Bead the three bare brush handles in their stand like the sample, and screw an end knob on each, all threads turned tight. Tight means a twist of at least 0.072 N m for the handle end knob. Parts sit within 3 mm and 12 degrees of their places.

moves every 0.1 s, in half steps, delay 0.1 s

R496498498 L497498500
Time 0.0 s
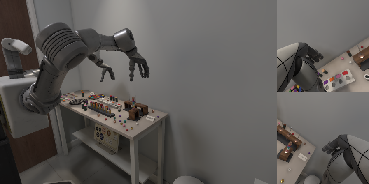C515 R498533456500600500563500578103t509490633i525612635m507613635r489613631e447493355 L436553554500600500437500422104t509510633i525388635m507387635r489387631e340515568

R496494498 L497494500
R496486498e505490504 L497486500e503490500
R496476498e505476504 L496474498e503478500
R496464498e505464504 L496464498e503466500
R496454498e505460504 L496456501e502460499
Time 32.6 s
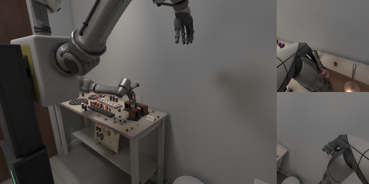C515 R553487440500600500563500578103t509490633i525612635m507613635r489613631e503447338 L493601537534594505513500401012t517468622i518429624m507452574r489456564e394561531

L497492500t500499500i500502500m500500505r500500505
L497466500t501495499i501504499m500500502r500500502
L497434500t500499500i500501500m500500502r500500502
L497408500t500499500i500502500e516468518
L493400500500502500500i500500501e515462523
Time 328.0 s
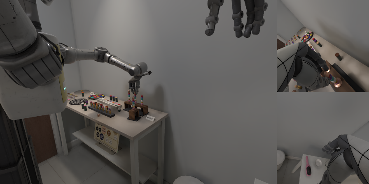C515 R550487338500600500591500541103t509490633i525612635m507613635r489613631e459447270 L493578536501600499558499419014t516464635i526435635m507434635r489456571e426502540

L497498500501506502500t501485495i499506498m499507497r500500497
L497500500500544500500t501488496r500500497
L499500498500584500500t501488496i499506498r500500497e452482519
L494498499500602500500t500488496r500500497
L493496500500606497500t500488497r500500497
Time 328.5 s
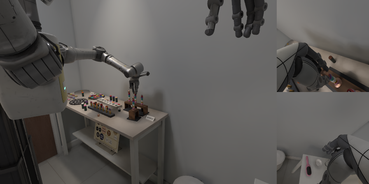C515 R550487338500600500591500541103t509490633i525612635m507613635r489613631e459447270 L493578536499600500522500402009t517461633i526436635m506436635r489456567e422501542

L493498500500608497500t500489497r500499497e411478525
L496498501499608498500t500490497r500499497
L496498501499608498500t500492497i499505498m501504498r500499497
L496498501499608498500t499493498i499504499m501503499r500499497e413476511
L496498501499608498500t499494498
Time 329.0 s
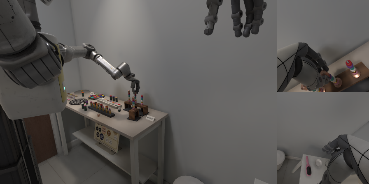C515 R550487338500600500591500541103t509490633i525612635m507613635r489613631e459447270 L492579536499600500431499427009t517461634i526437635m506436635r489455562e400495548

L496496501498602497500t499494498r500499498e453468501
L497496502498566497500t499494498r500499499
Lt499494498m500502499
Lt499495499i499503499
Lt499495499m500501500r500500501
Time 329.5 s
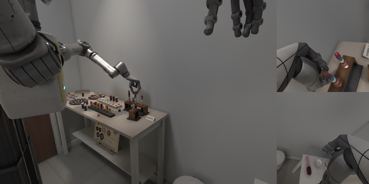C515 R550487338500600500591500541103t509490633i525612635m507613635r489613631e459447270 L492578537500600500403500477010t517462634i526436635m507436635r489454560e389489549

Lt499496499
Lt500499500i500501500m500501500r499500500
L497498500500492500500t500500499i501500500m500500499r500500499
L498498497500458500500t500501500i500499500m500499500
L499498496500424500500
L499498496500406500500t500501500i500499500m500498500e552528498
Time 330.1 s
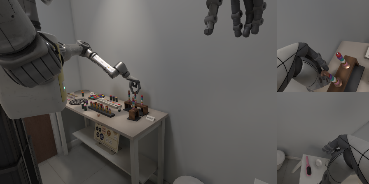C515 R550486338500600500591500541103t509490633i525612635m507613635r489613631e459447270 L492578537500600499406499465012t516463634i526435636m507435635r489454560e390491549

L500498497500402500500t500503500i500497500m500496500
L500498497501400502500t499504500i500496500m500496500e589520488
Re504500502 L500500497502400503500r500500501
L500500497502402503500i500498500r500502505e596520477
L500500497501402502500t500501500m500499500r500501507
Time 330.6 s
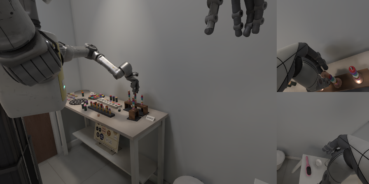C515 R550486338500600500591500541103t509490633i525612635m507613635r489613631e459446270 L493578536501600498468499405021t516468634i526431636m507431635r489454560e406497547

L502494499501402502500t500501500r500501507
L499500498502408503500r500501506
L499498498502440503500t500501500r500501504
Lr500501503
hold
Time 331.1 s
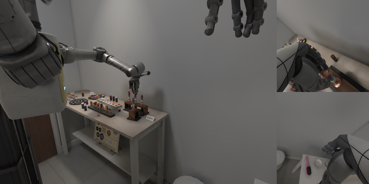C515 R550487338500600500591500541103t509490633i525612635m507613635r489613631e459447270 L493578536501600500544499410023t515469634i526430636m507430635r489456570e424502541

hold
L494502499t501497500i500504500m500503500
Lt501495500i500506500m500504500
Li500506500m500504500
L497500500500502500500t501496500i500504500m500504500
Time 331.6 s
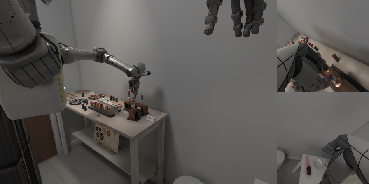C515 R550487338500600500591500541103t509490633i525612635m507613635r489613631e459447270 L493579536500600500546500411018t516467634i526433636m507432635r489457571e424503541

L497498500i499503499m500501499
L497498500500506500500t501488497i498507498m500505498r500500498
L497498500500536500500t501485495i498508497m500506497r500500497e483490508
L496498501500568500500t501486495r500500497
L494498499499584498500t501486495i499508497r500500497
